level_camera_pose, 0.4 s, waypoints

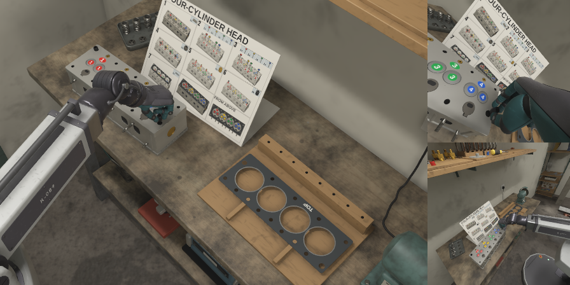R -151 1131 900, 7 100 -7, 77 -1 64, 7, tips 15 36 122, 23 59 122, 6 58 123, -8 29 69, -17 31 61. Base. Camera 1274, 0 81 58, 100 0 0
R462783475507600493577499564007t500500500i500500500m500500500r500500500l500500500 B500500500

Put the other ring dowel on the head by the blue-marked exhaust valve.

R462785475507600493577499564000t501507498i499496499m500498499r500500499l501500501
